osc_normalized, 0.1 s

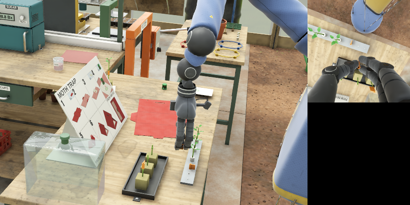R 484 143 135, -1 2 -100, -53 85 3, 0, tips 0 -11 176, 15 9 178, -15 11 179. Base. Camera 2 1352 879, 40 -81 -42, -88 -47 7

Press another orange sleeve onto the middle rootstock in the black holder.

[0.056, 0.028, 0.000, 0.002, 0.006, 0.194, 1.00, 0.000, 0.000, 0.000, 0.000, 0.000, 0.000, 0.000, 0.000, 0.000, 0.000, 0.000, 0.000]
